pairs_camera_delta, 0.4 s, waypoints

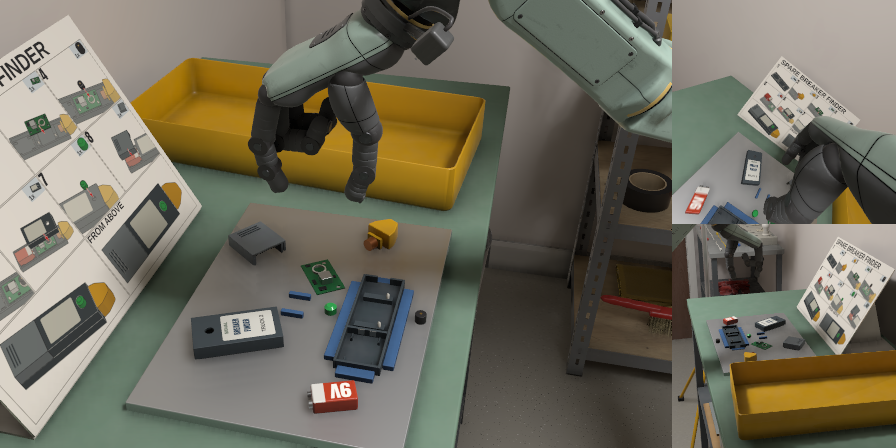R -20 -42 746, 1 83 56, -97 -12 19, 36, tips 20 17 149, 20 91 150, 8 53 90, -14 49 80. Camera 600, 0 -83 -56

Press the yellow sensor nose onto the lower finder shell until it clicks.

position x=+33 y=-5 z=+86 rotation rx=+0.2 ry=+11.2 rz=+7.7 grip=-15 thumb thumb_x=+0 thumb_y=+4 thumb_z=+0 index index_x=-1 index_y=-3 index_z=+0 middle middle_x=+0 middle_y=+0 middle_z=+1 ring ring_x=+0 ring_y=+0 ring_z=+1
